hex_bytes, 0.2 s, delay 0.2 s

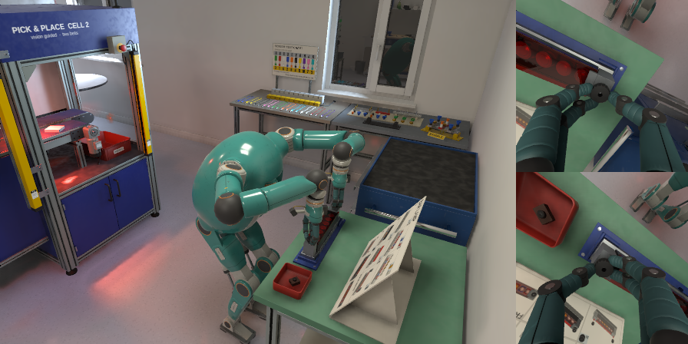R 198 775 986, 1 100 0, -14 0 99, 17, tips 0 -17 145, 12 17 146, -12 18 146. L 332 775 1219, 1 100 0, 12 0 99, 16, tips 0 16 144, 12 -20 146, -12 -12 145. Base. Camera 874, 1 46 89, 100 -1 0

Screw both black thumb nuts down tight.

800800800800800800E528006BE89A80090E86780090E8678008007F3800800800E6C80094289A8006CC87480073285A800800800
